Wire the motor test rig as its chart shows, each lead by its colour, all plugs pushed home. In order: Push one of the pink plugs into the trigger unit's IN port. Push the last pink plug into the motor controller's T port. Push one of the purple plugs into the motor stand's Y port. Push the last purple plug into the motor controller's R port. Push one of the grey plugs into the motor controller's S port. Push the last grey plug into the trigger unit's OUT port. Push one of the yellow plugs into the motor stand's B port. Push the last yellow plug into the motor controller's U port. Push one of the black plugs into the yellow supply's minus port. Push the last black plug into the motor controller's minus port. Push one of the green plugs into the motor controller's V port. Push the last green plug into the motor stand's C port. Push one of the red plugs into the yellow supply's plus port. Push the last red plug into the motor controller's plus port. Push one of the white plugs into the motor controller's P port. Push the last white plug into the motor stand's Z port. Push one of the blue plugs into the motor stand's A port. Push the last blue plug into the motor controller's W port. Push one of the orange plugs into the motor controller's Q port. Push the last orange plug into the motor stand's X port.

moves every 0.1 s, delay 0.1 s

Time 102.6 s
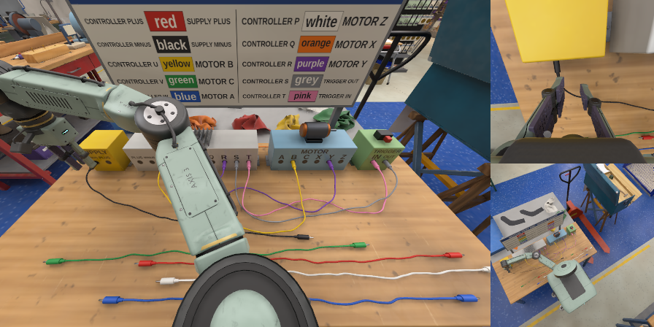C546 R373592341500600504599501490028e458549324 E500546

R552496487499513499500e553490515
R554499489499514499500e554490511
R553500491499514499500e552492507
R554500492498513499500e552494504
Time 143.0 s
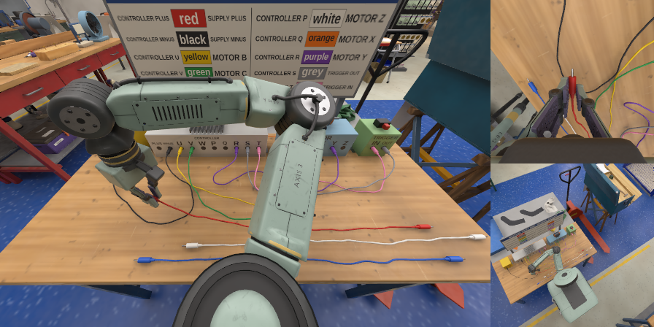C546 R437591311497600501544500590012e527543327 E500546

R469499530501519500500e472496506
R469500530501519500500
R468500531501519501500
R468501531501519501500e469511509
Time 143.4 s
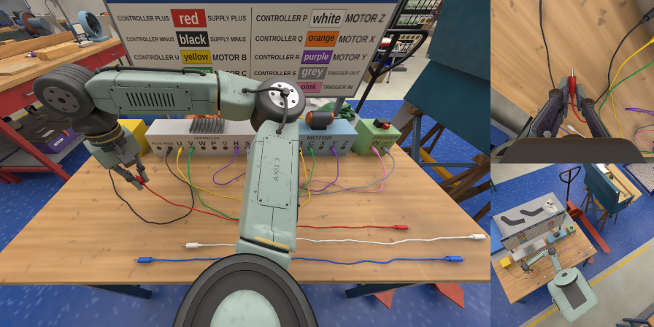C546 R423590325499600501569500573012e514542330 E500546

R468501531501519501500e468512508
R468501531501519500500
R468500531501519500500
R469501530501518501500
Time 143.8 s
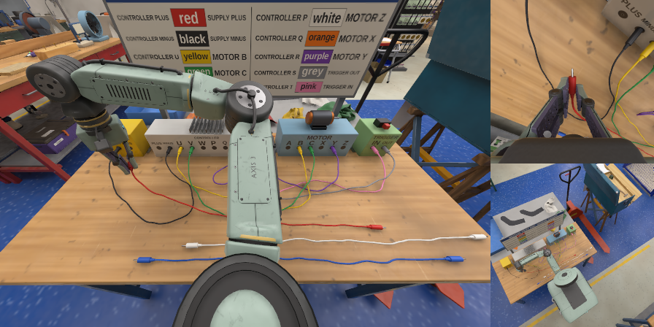C546 R409590338499600501587500550012e500545333 E500546

R469502531501519501500
R468503530501519500500
R468506529502519500500e463502494
R470511527502518501500
